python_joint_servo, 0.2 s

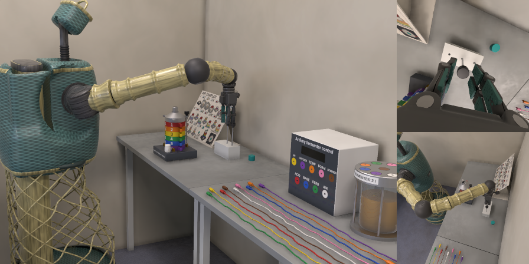R joints 112 34 64 85 -71 -79 44, 856 -182 200, 0 0 -100, 1 -100 0, 38. Torso joints 571. Base. Camera -618 -2487 780, 48 85 -23, 87 -49 2
arm.servo_j([1.950, 0.600, 1.120, 1.477, -1.237, -1.382, 0.760])
arm.gripper.move(0.038)
torso.move(0.571)
base.move(0.000, 0.000, 0.000)

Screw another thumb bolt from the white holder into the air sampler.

arm.gripper.move(0.015)
